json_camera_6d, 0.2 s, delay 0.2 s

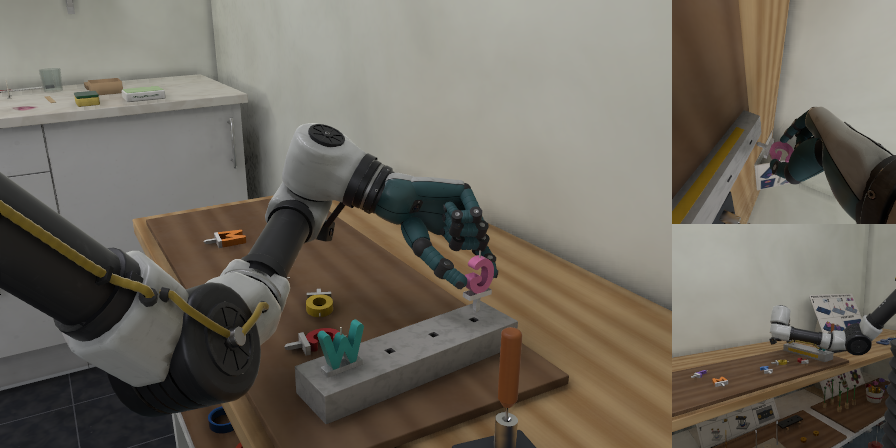R 154 53 700, 45 71 -54, 86 -18 48, 18, tips 16 22 124, 15 66 125, 7 44 64, -10 43 57, -22 42 52. Base. Camera 399, -3 -94 -35
{"arm": {"position": [0.154, 0.053, 0.700], "rotation": [-0.238, 0.684, 0.690, 0.858, -0.185, 0.479], "gripper": 0.018, "thumb": [0.016, 0.022, 0.124], "index": [0.015, 0.066, 0.125], "middle": [0.007, 0.044, 0.064], "ring": [-0.010, 0.043, 0.057], "little": [-0.022, 0.042, 0.052]}, "base": [0.000, 0.000, 0.000]}

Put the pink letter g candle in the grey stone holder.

{"arm": {"position": [0.153, 0.064, 0.702], "rotation": [-0.238, 0.684, 0.690, 0.858, -0.184, 0.479], "gripper": 0.003, "thumb": [0.017, 0.029, 0.123], "index": [0.016, 0.059, 0.124], "middle": [0.007, 0.044, 0.064], "ring": [-0.010, 0.043, 0.057], "little": [-0.022, 0.042, 0.052]}, "base": [0.000, 0.000, 0.000]}
